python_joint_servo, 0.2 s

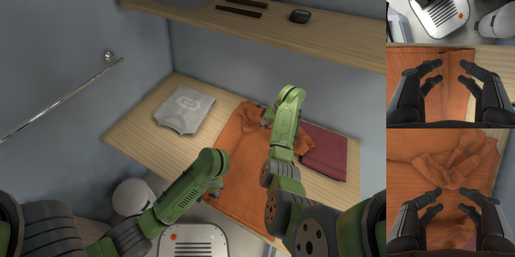R joints 20 26 15 70 147 115 146, 635 -375 82, 30 -1 -95, 88 -38 28, 33, tips 18 -24 147, 18 25 147, -18 24 147, -18 -24 147. L joints -50 -30 62 81 118 150 48, 295 -59 73, 0 0 -100, 51 86 0, 32, tips 18 24 147, 18 -24 146, -18 -24 146, -18 24 146. Torso joints 697. Base. Head 0 54. Camera 106 -2 754, 58 0 -81, 0 -100 0
right.servo_j([0.350, 0.452, 0.260, 1.222, 2.570, 2.012, 2.540])
right.gripper.move(0.033)
right.move_thumb(0.018, -0.024, 0.147)
right.move_index(0.018, 0.025, 0.147)
right.move_middle(-0.018, 0.024, 0.147)
right.move_ring(-0.018, -0.024, 0.147)
left.servo_j([-0.875, -0.518, 1.085, 1.419, 2.066, 2.616, 0.837])
left.gripper.move(0.032)
left.move_thumb(0.018, 0.024, 0.147)
left.move_index(0.018, -0.024, 0.146)
left.move_middle(-0.018, -0.024, 0.146)
left.move_ring(-0.018, 0.024, 0.146)
torso.move(0.697)
base.move(0.000, 0.000, 0.000)
head.move(-0.001, 0.950)

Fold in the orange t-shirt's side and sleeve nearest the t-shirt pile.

right.servo_j([0.359, 0.477, 0.252, 1.265, 2.478, 2.135, 2.403])
right.gripper.move(0.032)
right.move_thumb(0.019, -0.024, 0.147)
left.servo_j([-0.865, -0.552, 1.206, 1.340, 2.047, 2.639, 0.809])
torso.move(0.700)
